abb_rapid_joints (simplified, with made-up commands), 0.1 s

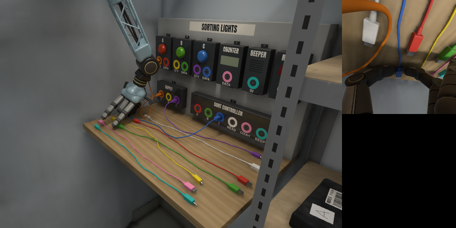R joints -25 72 -6 79 -140 -46 -35, 690 350 8, -27 29 -92, -89 -44 12, 22, tips 0 -23 157, 30 125 157, 0 22 160, -30 125 157. Torso joints 741. Camera 255 -535 447, 57 71 -40, 79 -62 3
MoveAbsJ [-24.9,71.5,-6.2,78.7,-140.0,-46.1,-34.7], v10, fine, tool0;
g_MoveTo 21.9;
Set_thumb [0.0,-23.3,157.2];
Set_index [30.3,124.7,157.1];
Set_middle [0.0,21.8,159.8];
Set_ring [-30.3,124.7,156.7];
Set_torso [741.0];

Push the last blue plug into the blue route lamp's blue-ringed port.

MoveAbsJ [-24.9,71.6,-6.2,78.7,-139.9,-46.1,-34.6], v10, fine, tool0;
g_MoveTo 21.3;
Set_thumb [0.0,-22.3,158.2];
Set_index [30.3,124.3,156.4];
Set_middle [0.0,20.4,159.8];
Set_ring [-30.3,124.9,156.0];
